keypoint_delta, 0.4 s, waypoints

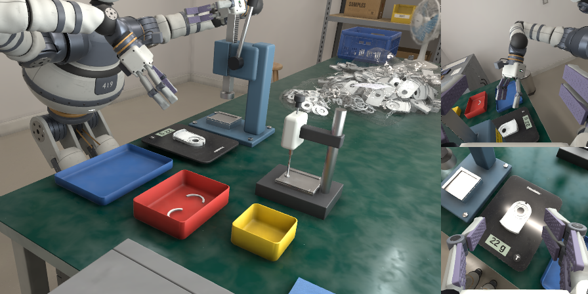R -111 284 946, 67 75 3, 1 3 -100, 80. L -48 93 1142, -68 8 -73, -67 32 66, 120. Camera 424, 3 41 91, 100 -7 0

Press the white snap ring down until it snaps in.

done
